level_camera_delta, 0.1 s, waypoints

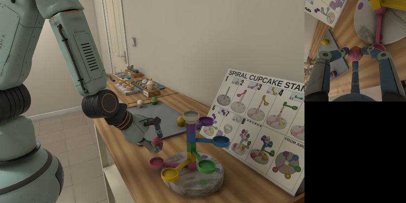R -19 373 649, 53 73 42, -58 68 -45, 36, tips 0 -26 146, 22 13 147, -23 13 146. Base. Camera 1344, -3 33 94, 100 8 0

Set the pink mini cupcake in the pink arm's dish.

R494506483499503500486t500503499i496498499m504498499 B500500500
